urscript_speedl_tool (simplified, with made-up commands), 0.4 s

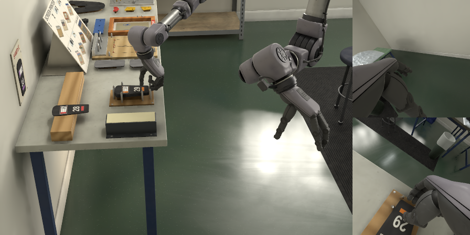R -127 984 1887, -40 91 6, 92 40 6, 29, tips 15 25 124, 22 69 125, 5 68 125, -11 40 65, -27 38 59. L 311 782 1176, -7 98 -19, -88 4 48, 96, tips 15 12 123, 26 -105 124, 5 -106 125, -16 -106 122, -40 -102 103. Base. Camera 1040, -1 52 86, 100 1 0

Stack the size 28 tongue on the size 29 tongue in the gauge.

right: speedl(in_tool([0.002, -0.013, -0.033, 0.07, -0.04, 0.00]), a=5)
right: rq_move(196)
right: set_thumb([0.000, 0.010, 0.000])
right: set_index([0.001, -0.012, 0.000])
right: set_middle([0.000, -0.010, 0.000])
right: set_ring([0.000, 0.000, 0.000])
right: set_little([0.000, 0.000, 0.000])
left: speedl(in_tool([0.000, 0.000, 0.000, 0.00, 0.00, 0.00]), a=5)
left: rq_move(0)
left: set_thumb([0.000, 0.000, 0.000])
left: set_index([0.000, 0.000, 0.000])
left: set_middle([0.000, 0.000, 0.000])
left: set_ring([0.000, 0.000, 0.000])
left: set_little([0.000, 0.000, 0.000])
set_base([0.000, 0.000, 0.000])
